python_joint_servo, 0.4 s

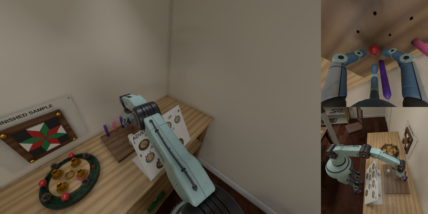R joints 14 67 43 0 59 -33, 693 -185 84, 11 -5 -99, 94 32 9, 43, tips 0 -30 147, 25 15 147, -26 15 146. Torso joints 315. Base. Camera 30 148 782, 56 -57 -60, -71 -70 0
arm.servo_j([0.249, 1.176, 0.747, -0.004, 1.022, -0.569])
arm.gripper.move(0.043)
arm.move_thumb(0.000, -0.030, 0.147)
arm.move_index(0.025, 0.015, 0.147)
arm.move_middle(-0.026, 0.015, 0.146)
torso.move(0.315)
base.move(0.000, 0.000, 0.000)

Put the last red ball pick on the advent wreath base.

arm.servo_j([0.246, 1.195, 0.746, -0.006, 1.003, -0.565])
